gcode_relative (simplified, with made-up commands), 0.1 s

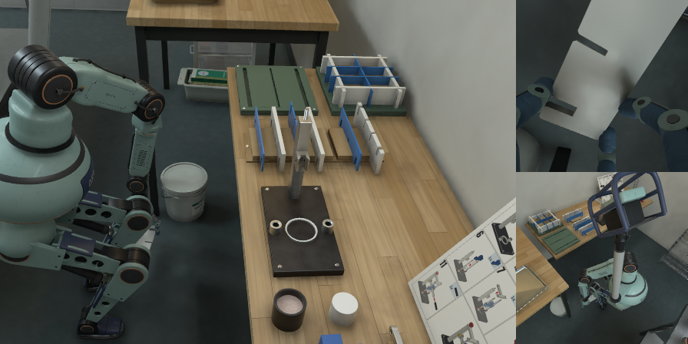R 129 262 121, -1 0 -100, -96 27 1, 56, tips 0 -59 150, 19 16 148, -17 17 147. Base. Camera 306 -1115 1556, 14 76 -64, 99 -12 7

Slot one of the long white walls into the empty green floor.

G91 G1 X0.5 Y-0.3 Z2.0 A0.0 B0.0 C0.0 S40.4
